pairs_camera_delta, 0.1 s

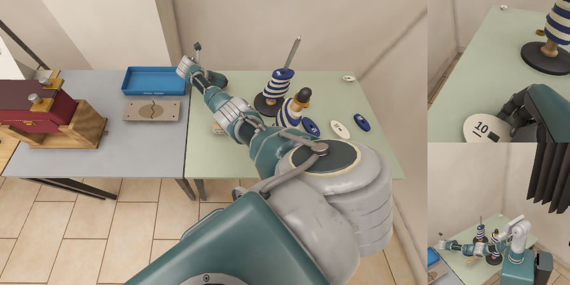R 21 -290 860, 9 -3 100, 98 17 -9, 34, tips 15 13 124, 15 79 125, 7 44 69, -10 40 61, -21 40 56. Base. Head -34 63. Camera 653, 0 -45 -89

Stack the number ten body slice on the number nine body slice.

position x=+0 y=-5 z=-6 grip=-15 thumb thumb_x=+1 thumb_y=+21 thumb_z=-3 index index_x=+2 index_y=-21 index_z=-4 middle middle_x=+0 middle_y=+0 middle_z=-2 ring ring_x=+0 ring_y=+0 ring_z=-2 little little_x=+0 little_y=+0 little_z=-1 | base forward=+0 left=+0 turn_left=+0.0
